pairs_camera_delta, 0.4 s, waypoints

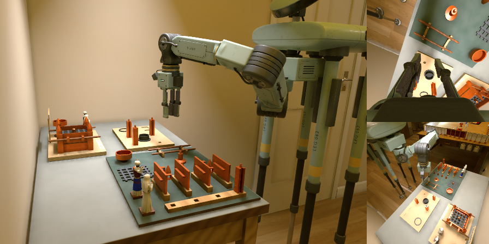R -50 -37 1057, -3 97 26, -63 18 -75, 32. Base. Camera 383, 3 -97 -25

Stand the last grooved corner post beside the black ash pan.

position x=+75 y=+41 z=-127 rotation rx=+0.5 ry=-23.4 rz=-6.5 grip=+1
